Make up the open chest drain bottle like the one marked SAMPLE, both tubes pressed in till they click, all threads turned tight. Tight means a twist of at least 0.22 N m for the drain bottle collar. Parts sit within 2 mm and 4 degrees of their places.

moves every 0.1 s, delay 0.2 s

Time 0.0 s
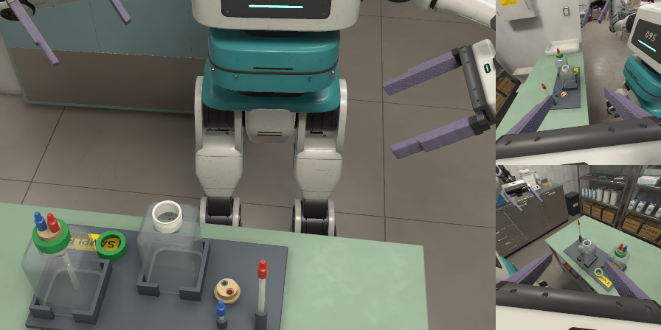C549 R440672466554562443419521446128e384695535 L561681431417556504504499600128e644684485

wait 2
L500502497498500500500
L501504493496499499500
L502507490493499499500
L503510486490499498500
L504513481486498497500e504501507
L506514478483498496500e506499510
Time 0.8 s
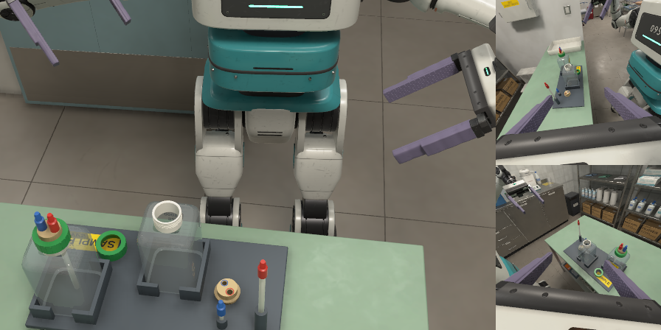C549 R440672466554562443419521446128e384695535 L561683428418557500504505600128e644684485

L509516475481499495500e506498510
L511518472478499493500
L514519470475499490500
L517519469473501487500
L520517468470502485500e506500513
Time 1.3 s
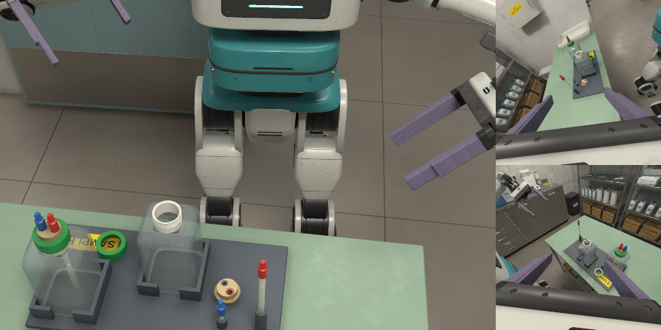C549 R440672466554562443419521446128e384695535 L565691415423560478503538593128e647684490

L522516469468504482500e507498515
L524514471467506479500e507496515
L524511473465507475500
L524506477464509472500
L522503481464511469500
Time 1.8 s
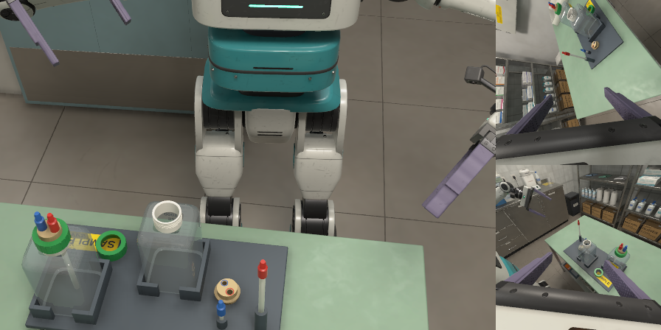C549 R440672466554562443419521446128e384695535 L576700398439559447528578556128e650685497

L518499485463513466500
L513495490463514464500
L509491495463515462500
L505486499462516460500
L502480502461516458500
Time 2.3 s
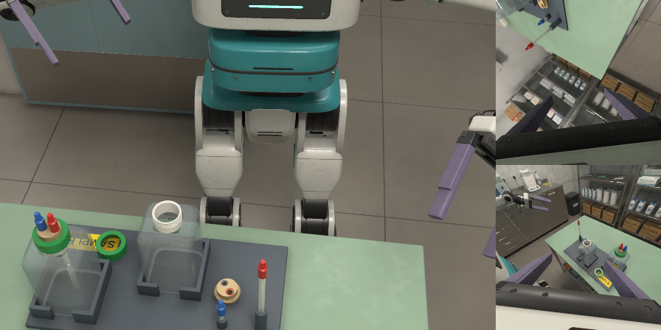C549 R440672466554562443419521446128e384695535 L587701388456543421579561488128e654683506

L501472502459515455500
L501466501457514453500
L502464502456512452500
L503468504458510451500
L502479506461508451500
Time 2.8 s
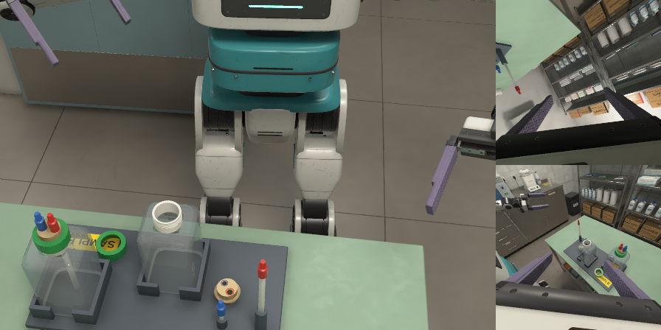C549 R440672466554562443419521446128e384695535 L588688389454513412578460453128e656679514

L499488507464507452500
L497498509468506453500
L497505510470506456500
L497511511473507458500
L497514511475507460500
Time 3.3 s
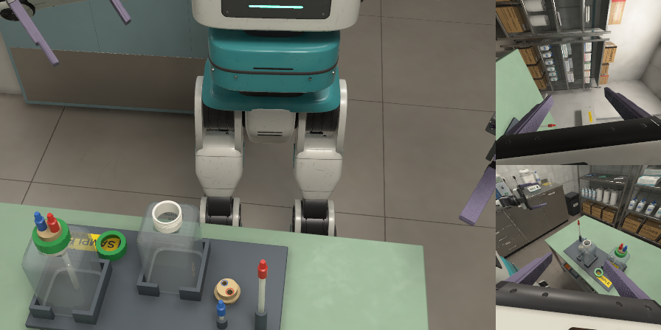C549 R440672466554562443419521446128e384695535 L588679393443498418499400503128e656676517

L497516511477508463500
L498518511479508466500
L499518510481508469500
L500518509484508472500
L502517509486507475500
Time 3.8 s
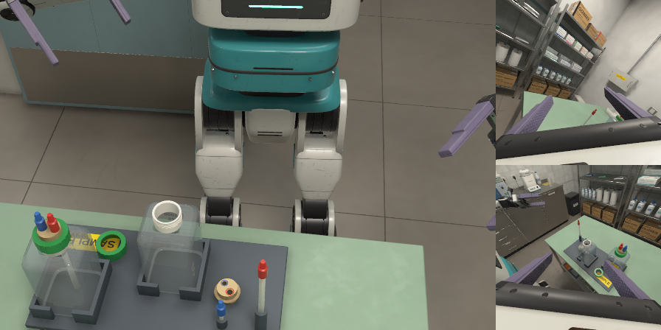C549 R440672466554562443419521446128e384695535 L587686399433507426438439550128e656674519

L502516508488507479500
L501514507490506483500
L502512505493505486500
L502509504495504489500
L501506502496503493500
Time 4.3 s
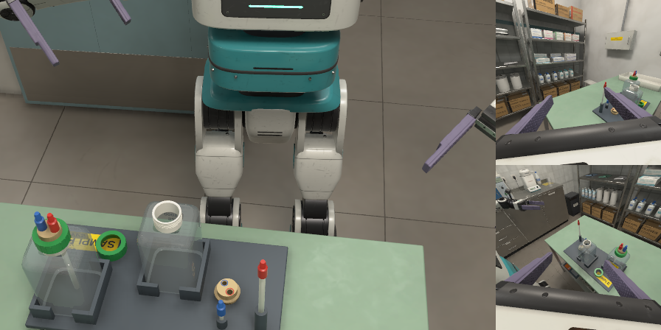C549 R440672466554562443419521446128e384695535 L587695403430519432429486569128e656673521

L500503502
L500501501500500499500
hold
hold
L493504500500501500460
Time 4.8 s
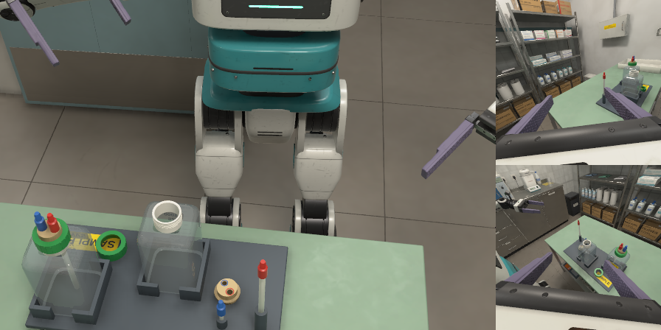C549 R440672466554562443419521446128e384695535 L588698405429524434431499573128e656673521

L485510500501503499460
L477515499501504498460
L471518499501504497460
L464523499502505497468
L460526499502506496500
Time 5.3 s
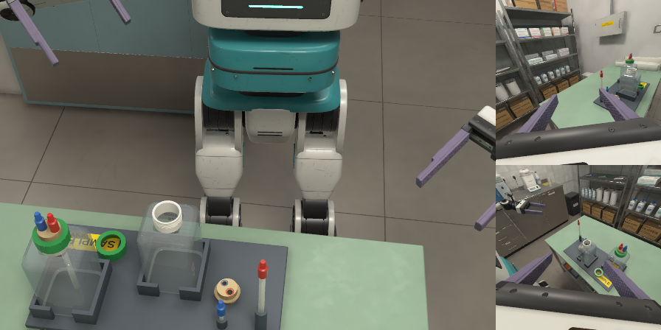C549 R440672466554562443419521446128e384695535 L582702404427526436434499575092e656676518

L458528499502507496500
L457528500502507496500
L457528500503506496500
L458528500503506496500e484522471
L458528499502507495500e482521470
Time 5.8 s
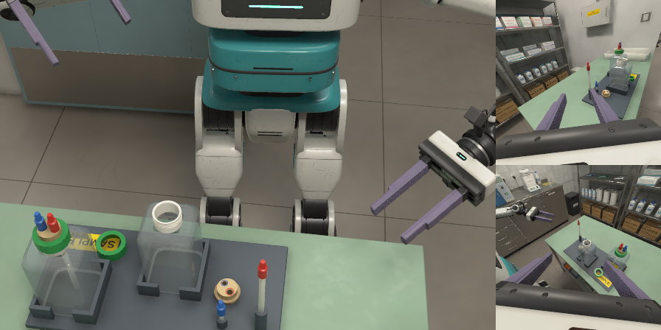C549 R440672466554562443419521446128e384695535 L560717404422533446443501582060e652689504

L458529499502507495500e480517469
L458528499502506496500e478514470
L458528500502506496500
L458528500502506496500
L458528500502507496500
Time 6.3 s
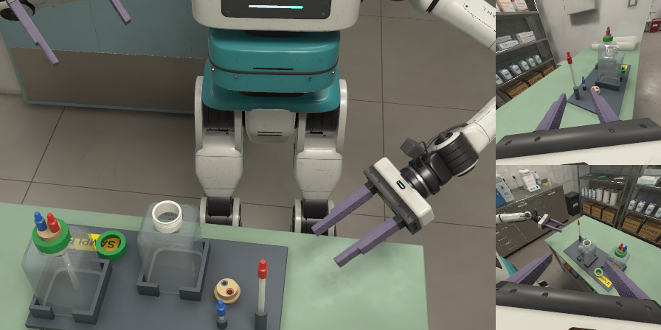C549 R440671466554562443419521446128e384695535 L536732404419541458454501589060e641699487

L458527499502507496500
L460527499502506496500
L464524500502505496500
L470521500501504496500
L477515500501503497500
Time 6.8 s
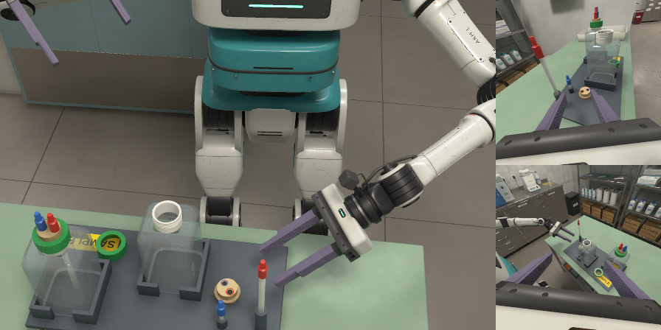C549 R440672466554562443418521446128e384695535 L512748403418549471466500594060e624708472

L483511500501503498500
L491506500
hold
hold
hold
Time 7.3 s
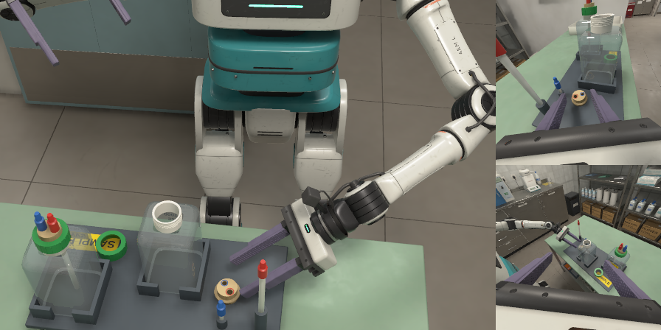C549 R440672466554562443419521446128e384695535 L501755404418553477473499596060e613711467

hold
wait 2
L498502499
L495504498
L492507498
L491509497
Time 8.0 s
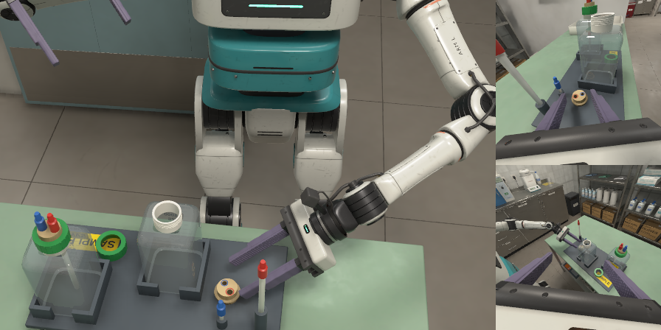C549 R440672466554562443419521446128e384695535 L500756403419553477472500596060e613711466

L490510497
L490509498
L493507498
L494505498
hold
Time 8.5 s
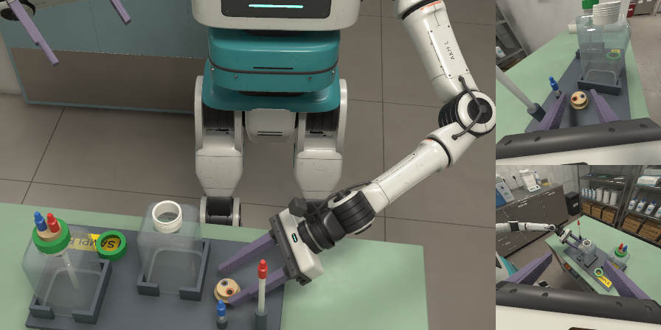C549 R440672466554562443419521446128e384695535 L495761402418553477472499596060e608713465

L499501500
L500500500500500500460
L500500500500500500460
L500500500500500500460
L500500500500500500460
L500500500500500500490
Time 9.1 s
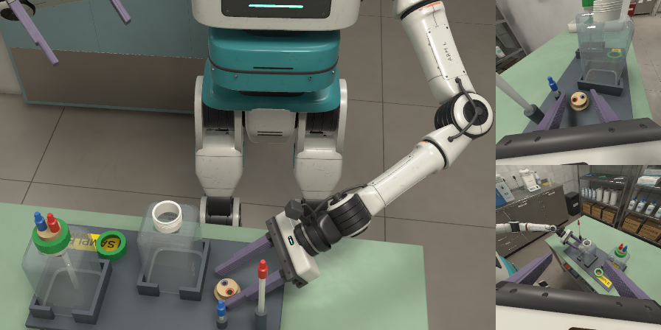C549 R440672466554562443419521446128e384695535 L494762402419553477472500596052e606714465

L500500500500500500490
L500500500500500500490
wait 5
L500493499500499500500
L500485499500498500500
L501476499500496500500
L501469498500493500500
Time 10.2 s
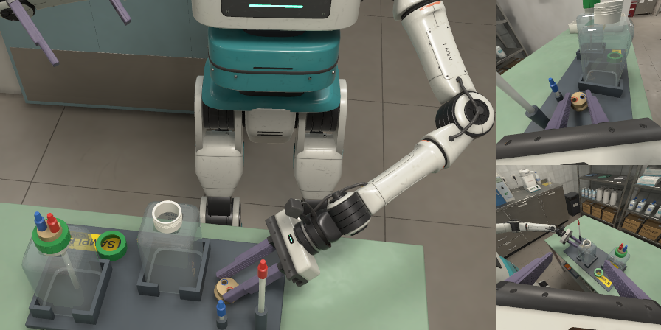C549 R440672466554562443419521446128e384695535 L494760401419553476471500596037e606714465

L501461498500490500500
L501454498500488500500
L501450498501486500500
L502449496501484500500
L502448496500483501500
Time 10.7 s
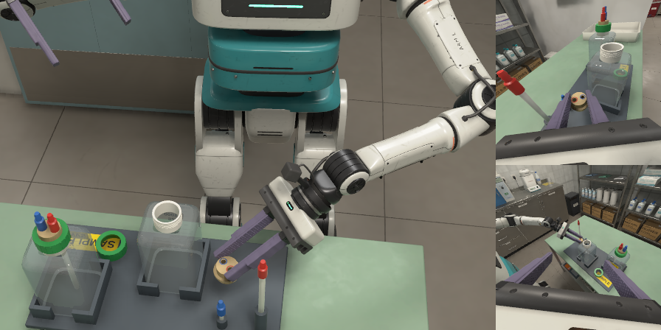C549 R440672466554562443419521446128e384695535 L494739401424553462455500589037e612704462

L500450497500483501500
L495457500500483500500e479487486
L488465504500484500500
L480474510500484500500
L474483514500483500500
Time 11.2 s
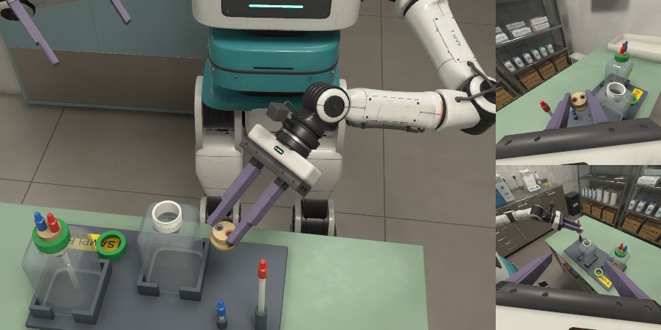C549 R440672466554562443419521446128e384695535 L494713400440553440429500571037e606698457

L468494517500483500500
L465502520500484500500e441489492
L468506519500486500500e448480495
L474509515500488500500e457476498
L482510511500491500500e469480500
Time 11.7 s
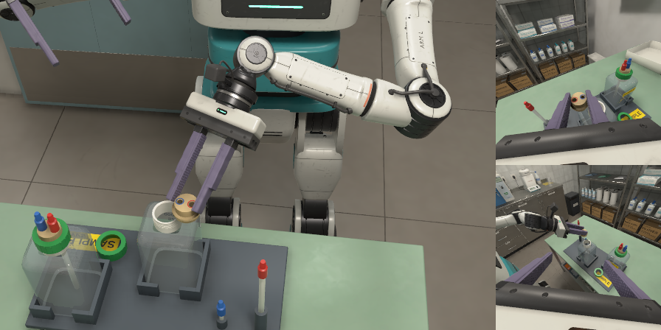C549 R440672466554562443418521446128e384695535 L477708409461553425411499546037e579693451

L488510507500494500500e479485501
L494506504500497500500
hold
hold
hold
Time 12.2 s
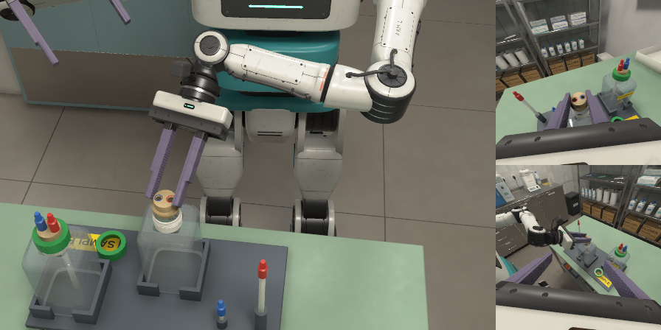C549 R440672466554562443419521446128e384695535 L470712413471552420406500534037e563684451

hold
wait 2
L500501500e499498500
L500503500501500500500e501493499
L499504500501501500500e501493499
L500506500501501500500e502494499
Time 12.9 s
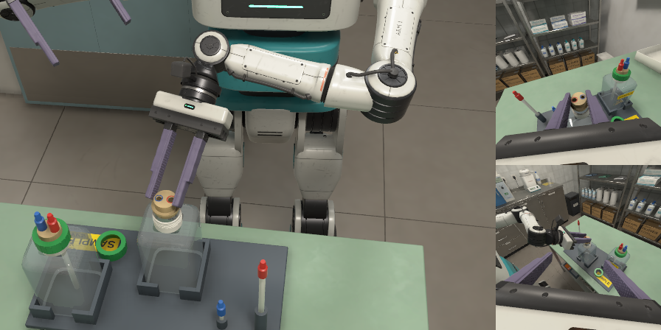C549 R440672466554562443419521446128e384695535 L470712413471553420406500534037e563684451

L500508500e502494499
L500508500e502493499
L500507500e499496500
L500505500e499496500
Le499497500
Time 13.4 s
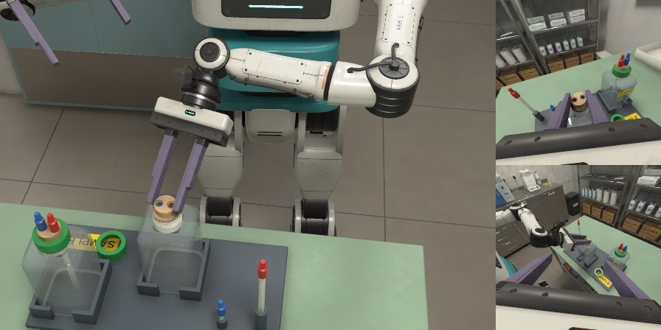C549 R440672466554562443419521446128e384695535 L470716413470554421406499535037e564680450

hold
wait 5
L500501500500500500511
hold
hold
hold
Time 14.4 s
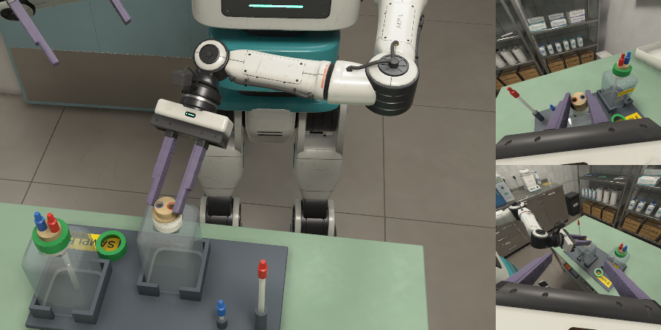C549 R440672466554562443419521446128e384695535 L470717413470553421406499535037e563679450

L500501500501500500500
hold
hold
hold
R498508497500499500460 L502496504
R496516493500499501460 L504492509
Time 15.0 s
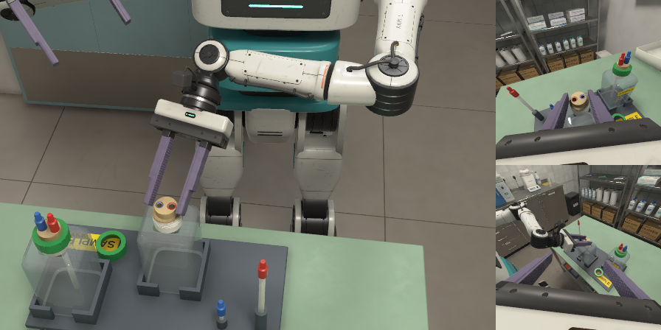C549 R440672466554562443419521446128e384695535 L470717413470554421406499535048e563679450

R495524489500498501460 L506488513500501500500
R494530486500498502460 L508484517
R493537483500497502500 L513479520500503500500
R492543481499495503500 L517476522500505499500
R493546480499494504500 L521474522501507499500
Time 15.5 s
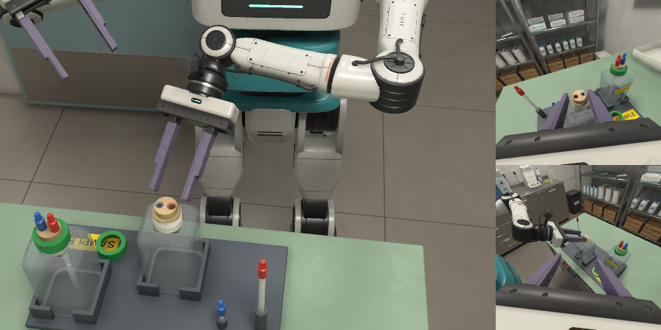C549 R438682462554563445420519444078e386702537 L473712419469554422407499536048e565677450

R494546480500493505500e505508508 L524472522501508499500
R495546481500491507500e501501505 L527472521501510499500
R497546482499489508500e498496501 L529472521501511499500
R499544482499487509500e495492496 L529472521501511499500e542486505
R500541483499486510500 L529471522501512499500
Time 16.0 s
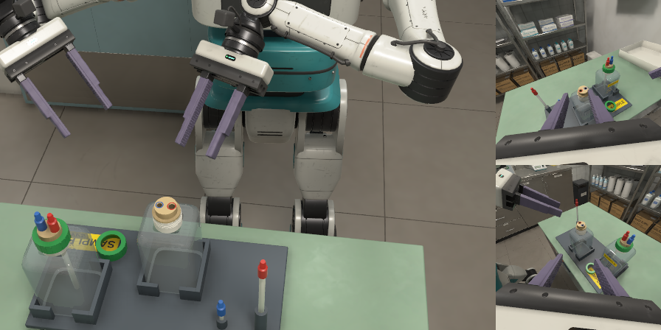C549 R434707451556567452427513433078e390709541 L485697431458555427413500549048e580670448

R501536485499486510500 L529471522501512499500
R502533487499486510500 L528472521501511499500
R502528489499485510500 L525475519501510499500
R502523491499485509500 L521479516501508499500
R502517492498487508500 L515485511501506500500
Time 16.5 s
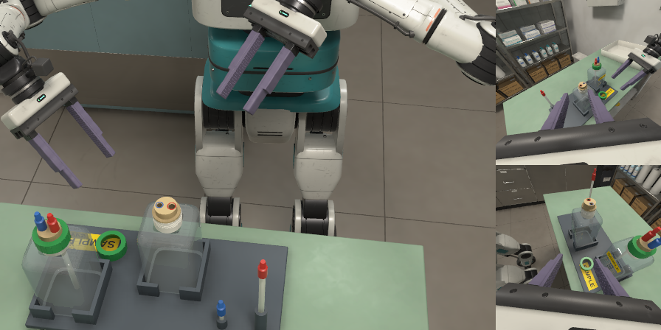C549 R435729442555576466447501415078e386701535 L501681443444556439426500567048e603664453

R501512494498490507500 L509490507501504500500
R500510495499491506500e499491484 L506493505501503500500
R500511495499489507500e504515481 L504495503500502500500
R501512494499487509500e508527476
R501511494500486510500e510526473
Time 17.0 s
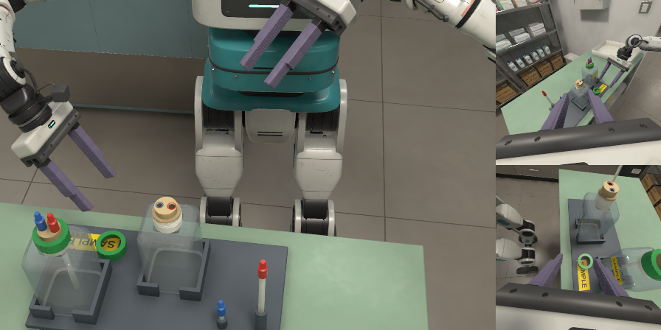C549 R436738439550584478469493405078e382688526 L509674449439557446433499575048e614663457

R501509494499485510500
R501506494499484510500
R500504494499485509500
R499502493499485509500
R499501493499485510500
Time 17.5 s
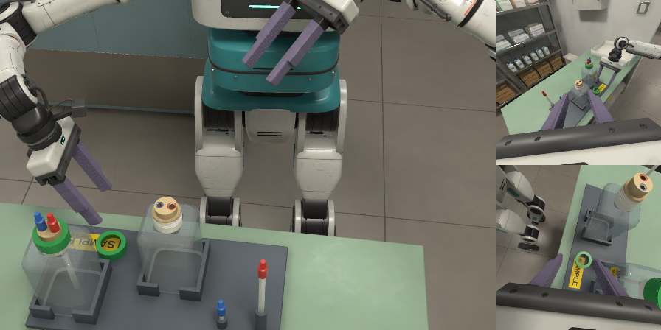C549 R436744435539591489498489401078e387700512 L509673449438557446434500575048e614664458

R499498493499485510500
R499496493499485510500
R499494492499485510500e507491478
R499493491499485510500e505486480
R499491491499485509500e505486481
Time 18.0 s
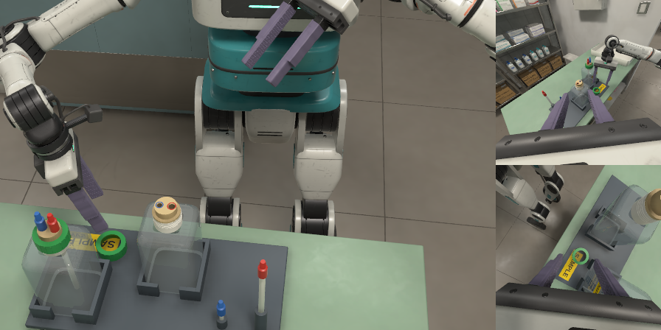C549 R436743432524597497529490405078e393702499 L509673449438557446434500575048e614664458

R499491491500485509500e506486481
R499496492499487508500e505487485
R501504494499489507500e503490491
R503514497499491506500e503498495
R504523500499494504500e502505499
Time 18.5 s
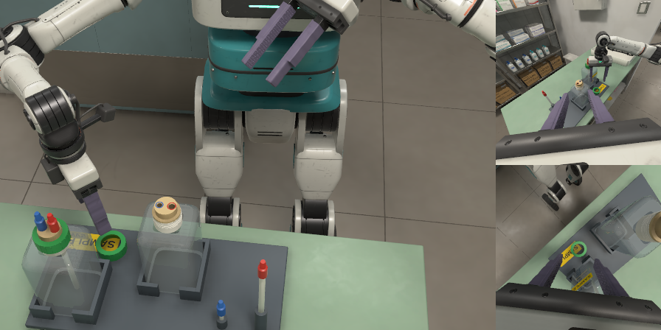C549 R435739427507600500556497417078e395695489 L509673449438557446434500575048e614663458

R505530503500496502500
R505532504
R505528504
R504522503
R503512502
